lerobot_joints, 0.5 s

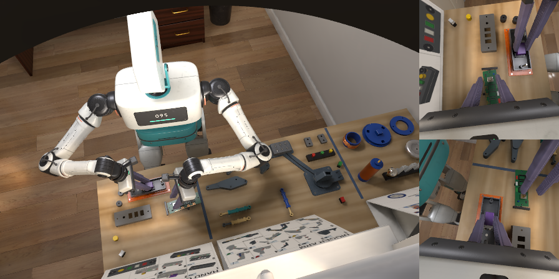R joints 53 49 -46 131 -89 93 -23, 328 -108 803, -5 42 -91, 99 11 0, 25. L joints 71 26 -60 110 -101 93 -2, 425 7 825, 8 -36 -93, -98 -19 -2, 38. Torso joints 203. Base. Camera 877 108 2062, -50 5 -86, 13 99 -2
{"right_j1.pos": 53.0, "right_j2.pos": 48.8, "right_j3.pos": -45.7, "right_j4.pos": 130.6, "right_j5.pos": -88.6, "right_j6.pos": 93.1, "right_j7.pos": -23.5, "right_grip.pos": 19, "left_j1.pos": 70.7, "left_j2.pos": 25.9, "left_j3.pos": -60.4, "left_j4.pos": 109.9, "left_j5.pos": -100.5, "left_j6.pos": 93.5, "left_j7.pos": -2.3, "left_grip.pos": 30, "t1.pos": 203.5, "forward.pos": 0.0, "left.pos": 0.0, "turn_left.pos": 0.0}

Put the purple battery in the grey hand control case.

{"right_j1.pos": 52.0, "right_j2.pos": 49.2, "right_j3.pos": -45.7, "right_j4.pos": 130.4, "right_j5.pos": -89.0, "right_j6.pos": 92.3, "right_j7.pos": -24.9, "right_grip.pos": 0, "left_j1.pos": 70.7, "left_j2.pos": 25.9, "left_j3.pos": -60.4, "left_j4.pos": 109.9, "left_j5.pos": -100.5, "left_j6.pos": 93.5, "left_j7.pos": -2.3, "left_grip.pos": 30, "t1.pos": 203.5, "forward.pos": -0.1, "left.pos": 0.0, "turn_left.pos": 0.0}
